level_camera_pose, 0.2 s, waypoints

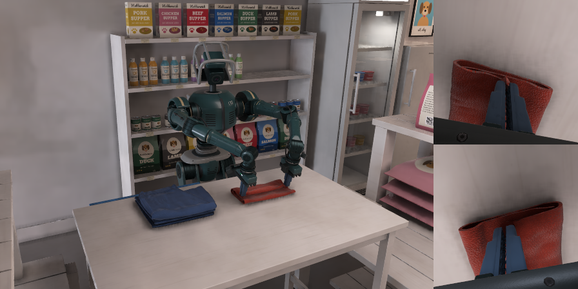R 127 785 1605, -10 97 20, -44 -22 87, 4. L 348 785 1715, -9 97 20, 44 22 -87, 4. Base. Camera 1723, 0 33 95, 100 -1 0
R532696651490597520456478587004 L587696679491597520544522413004 B500500500

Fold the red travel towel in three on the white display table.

R532696651490597520456478587006 L587696679491597520544522413000
